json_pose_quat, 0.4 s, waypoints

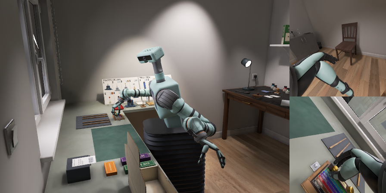R 407 -367 44, -2 -1 -100, 93 36 -2, 21, tips 12 23 105, 20 57 105, 5 57 105. L -49 628 116, 23 52 -82, 91 -42 -2, 81, tips 13 10 103, 18 -89 104, 3 -90 105. Base. Camera 316 1463 649, -9 -97 -24, -100 9 -2
{"right": {"position": [0.407, -0.367, 0.044], "rotation": [0.005, -0.566, -0.824, 0.009], "gripper": 0.021, "thumb": [0.012, 0.023, 0.105], "index": [0.020, 0.057, 0.105], "middle": [0.005, 0.057, 0.105]}, "left": {"position": [-0.049, 0.628, 0.116], "rotation": [0.169, -0.806, -0.510, -0.247], "gripper": 0.081, "thumb": [0.013, 0.010, 0.103], "index": [0.018, -0.089, 0.104], "middle": [0.003, -0.090, 0.105]}, "base": [0.000, 0.000, 0.000]}

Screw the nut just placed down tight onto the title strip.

{"right": {"position": [0.409, -0.368, 0.045], "rotation": [0.000, -0.161, -0.987, 0.002], "gripper": 0.022, "middle": [0.006, 0.056, 0.105]}, "left": {"position": [-0.048, 0.628, 0.116], "rotation": [0.169, -0.807, -0.510, -0.247], "middle": [0.003, -0.089, 0.105]}}
